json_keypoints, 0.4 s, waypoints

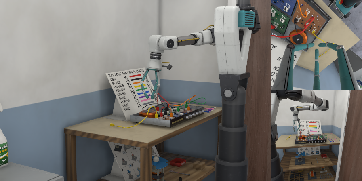R 511 -145 997, 8 10 -99, -11 99 9, 18, tips 0 -17 199, 12 7 198, -12 7 198. Base. Camera -606 1649 1345, 55 -82 -15, -83 -56 0
{"arm": {"points": [501.6, -156.7, 1116.0, 513.5, -163.3, 995.3, 509.2, -126.0, 998.7], "thumb": [0.0, -17.1, 198.5], "index": [12.5, 7.1, 198.4], "middle": [-12.4, 7.1, 198.1]}, "base": [0.0, 0.0, 0.000]}

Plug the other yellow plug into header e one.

{"arm": {"points": [573.3, -87.8, 1100.9, 598.5, -101.4, 982.3, 571.0, -66.1, 980.8], "thumb": [0.0, -19.2, 199.5], "index": [16.5, 9.1, 199.4], "middle": [-16.4, 9.1, 199.1]}, "base": [-0.1, 0.0, 0.000]}
